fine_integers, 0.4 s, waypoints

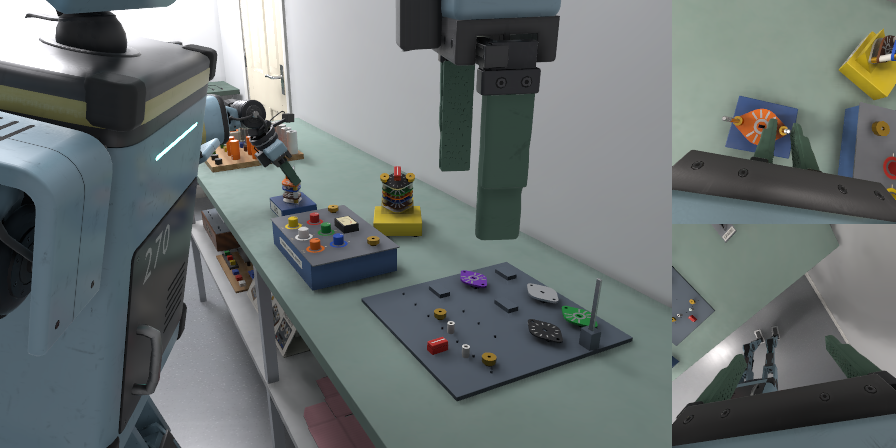R 398 -312 441, 0 0 -100, 0 -100 0, 110. L 173 769 108, 46 20 -86, 41 -91 0, 20. Base. Camera 325 -639 547, -3 93 -37, 100 2 -4
39752,-31240,44122,31414,5,-7,11000,17338,76940,10847,-28693,-6123,-7780,2007,0,0,0

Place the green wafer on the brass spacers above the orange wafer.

39750,-31207,44213,31419,-5,6,11000,15355,75907,14847,-28739,-6042,-7795,2007,-6,-1,-3
